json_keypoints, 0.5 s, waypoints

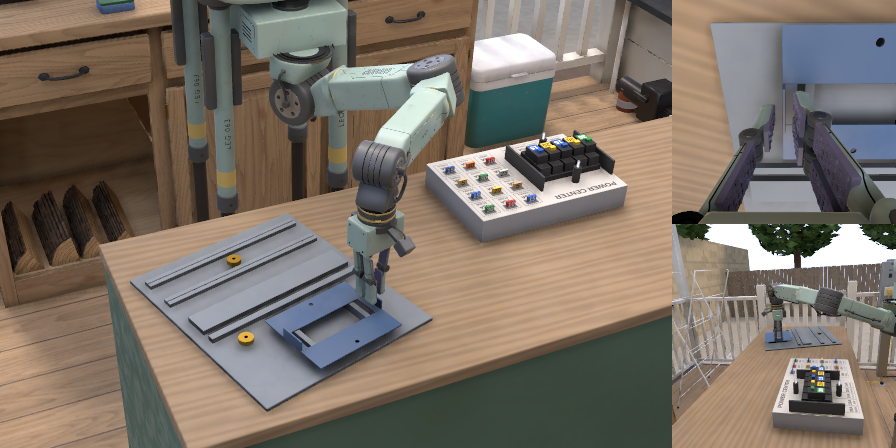R 790 -102 921, 0 0 -100, 26 -96 0, 17. Base. Camera 2031 -745 2005, -75 34 -56, 41 91 2
{"arm": {"points": [790.0, -101.8, 1041.4, 784.9, -84.1, 921.4, 794.6, -119.8, 921.4]}, "base": [0.0, 0.0, 0.000]}

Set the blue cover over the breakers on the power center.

{"arm": {"points": [789.8, -101.1, 1028.4, 784.8, -83.4, 908.4, 794.5, -119.1, 908.5]}, "base": [0.0, 0.1, 0.000]}
